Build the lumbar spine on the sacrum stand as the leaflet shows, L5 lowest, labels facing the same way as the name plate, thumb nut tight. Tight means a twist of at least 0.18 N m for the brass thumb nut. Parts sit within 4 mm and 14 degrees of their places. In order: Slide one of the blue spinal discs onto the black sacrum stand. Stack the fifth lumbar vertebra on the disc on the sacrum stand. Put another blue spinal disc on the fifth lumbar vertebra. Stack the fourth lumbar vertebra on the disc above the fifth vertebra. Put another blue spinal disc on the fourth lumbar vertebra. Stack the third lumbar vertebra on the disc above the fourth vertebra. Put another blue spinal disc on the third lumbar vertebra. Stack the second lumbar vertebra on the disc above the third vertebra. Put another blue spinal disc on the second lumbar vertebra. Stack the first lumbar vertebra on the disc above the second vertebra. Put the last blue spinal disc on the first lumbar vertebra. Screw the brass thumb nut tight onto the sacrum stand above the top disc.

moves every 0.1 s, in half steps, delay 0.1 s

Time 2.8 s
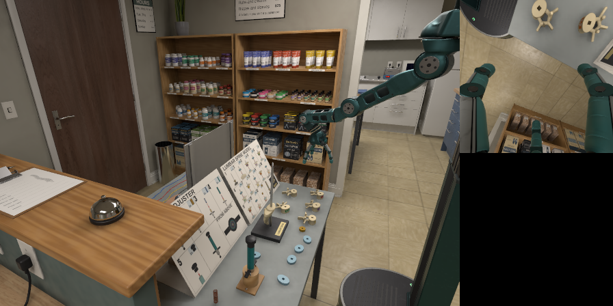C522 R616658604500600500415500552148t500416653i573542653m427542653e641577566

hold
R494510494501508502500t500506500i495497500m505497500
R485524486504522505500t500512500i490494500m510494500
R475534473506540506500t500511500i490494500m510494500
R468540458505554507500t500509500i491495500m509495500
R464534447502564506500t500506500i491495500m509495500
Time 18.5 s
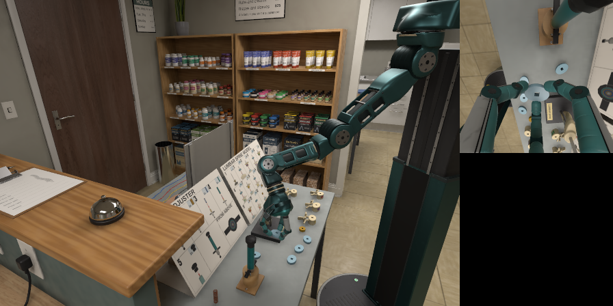C522 R535660448500600500455500589034t500475653i521512652m477513652e588580475

R496450529499524498500i493498498m508495497
R496430542499532498500i493498498m508495497
R496420548500536500500t500506498i493498497m508494497
R497416550500538500500t500507497i491497496m509494496
R499418549502540499500t500508497i490496496m510493496
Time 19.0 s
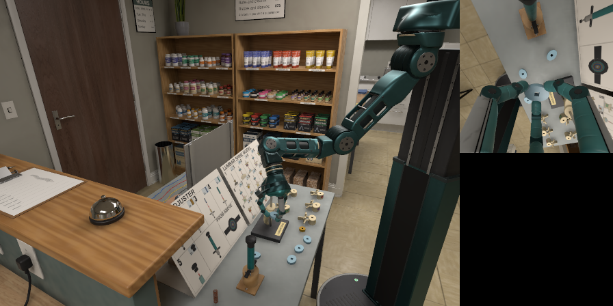C522 R533645456500600499477500597033t500475652i521512652m477513652e594587480

R501418551502540499500i490496496m511493495
R503422550500540500500i490497496m511493495
R503424550500540500500i490497496m511493495
R506426551502540499500i490497496m511493495
R506430551502538499500i490497496m511493495
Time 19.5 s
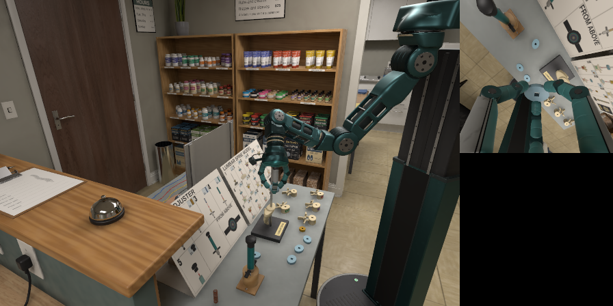C522 R534624469499600500513500599033t500476652i520512652m477513652e598591486

R506436551499538498500i490497496m511493495
R506442553499540498500i490497496m511493495
R511450554500540500500t500505498i494499498m507495497
R511456555503538501500i494499498m507495497
R514470557502538499500i494499498m508494497
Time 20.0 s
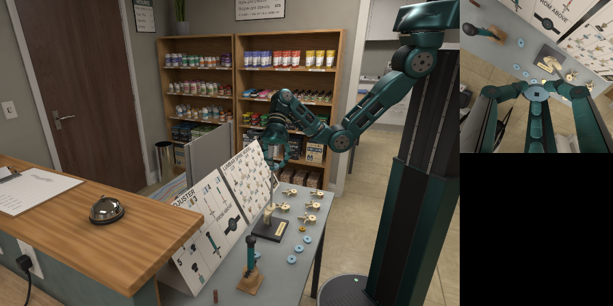C522 R536609483499600499547501588033t500475652i521512652m477513652e598590492

R516484558502538499500i494499498m509494496
R518500555500536500500i494499498m509494496
R515512548500530500500i494499498m509494496
R511516536499522498500i493499498
R508514523502514499500i493499498
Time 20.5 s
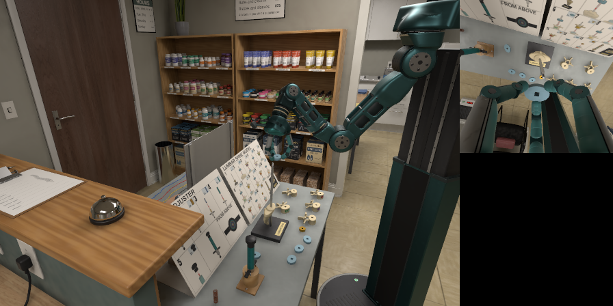C522 R540608497500600500571500570033t500475652i521512652m477513652e602592498

R504510511i493498498
Ri493498497m509494496
R500502500500500500500t500506498i492498497m509494496
Ri492498497m510493496
Ri492498498m510493496
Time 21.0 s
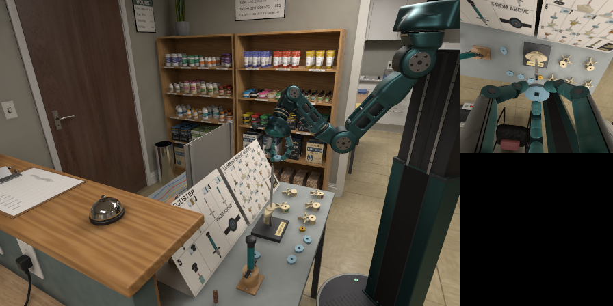C522 R541609499500600500574500567033t500475652i521512652m477513652e604594498

R492502503t500507497i492498497
R482506504i491498497m510493495
R479510506500502500500i491498496m511493495
R482512504i491498497
R489514504i491498497m510493496
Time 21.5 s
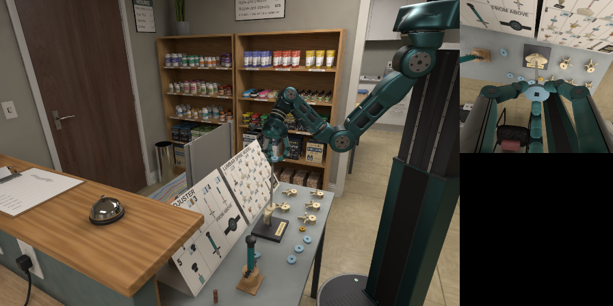C522 R538611500500600500575500566033t500475652i521512652m477513652e603593499

R496512501i491498497m510493496
R500510500t500508497i490497496m511493495
R502508499i490497496m511492495
R500510500i490497496m511492495
R500512500i490498496m511493495
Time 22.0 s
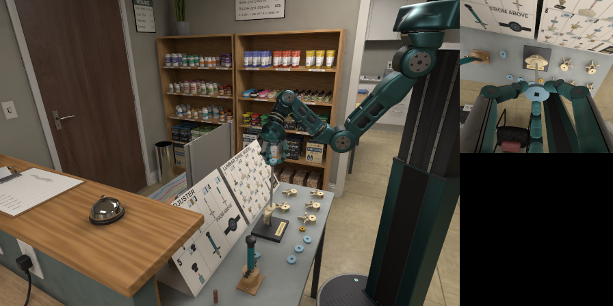C522 R537614500500600500575500566033t500476652i521512652m477513652e603593498

Ri490498496m511493495
R500504500i491498497m511493496
Ri491498497m511493495
Ri491498497m511493495
Ri491498497m511492495
R500504500i491498497m511492495
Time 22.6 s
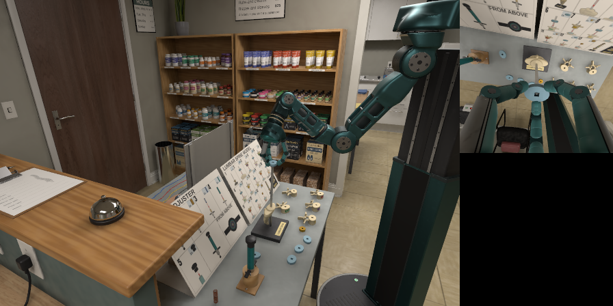C522 R537615501500600500575500566033t500476652i521512652m477513652e604594498

R500514500i491498497m511492495
R500520500i491498497m511492495
R502522499i491498497m511492495
R502530499i491498497m511492495
R500544500i491498497m512492495
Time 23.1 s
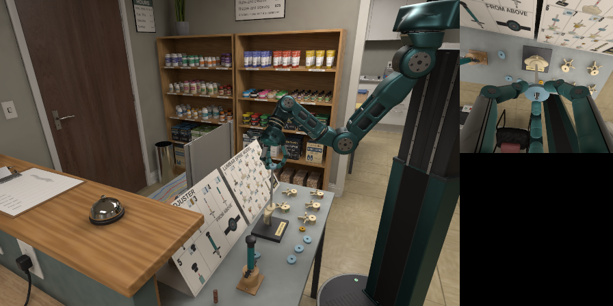C522 R537619501500600500575500566033t500476652i521512652m477513652e605595498

R500556500i491498497m512492495
R502558499i491498497m510493496
R502552499i491498497m510493496
R502544499i491498497m511492495
R502536499i490498497m512492495
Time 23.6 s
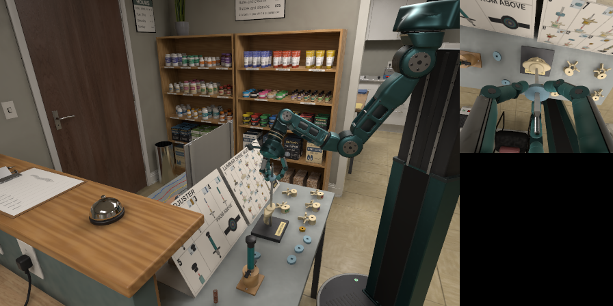C522 R537633501500600500575500566033t500476652i521512652m477513652e610597497

R502528499i491498497m511492495
R502518499i490498497m511492495
R502508499t499507497i490498496m511492495
Ri490498497m511492495
Ri490498497m511492495
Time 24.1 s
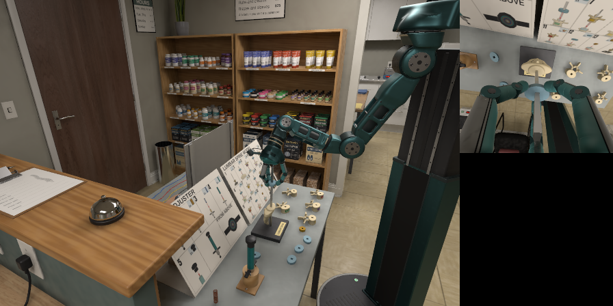C522 R537638501500600500575500566033t500475652i521512652m478513652e612598496

Ri491498497m511493495
Rt500503499i496499499m505496498
Rt500499500i500500499m500500501
Ri501500500m499501500
R500500500t500499500i501501500m499501500
Rt500498500i502501500m498501499
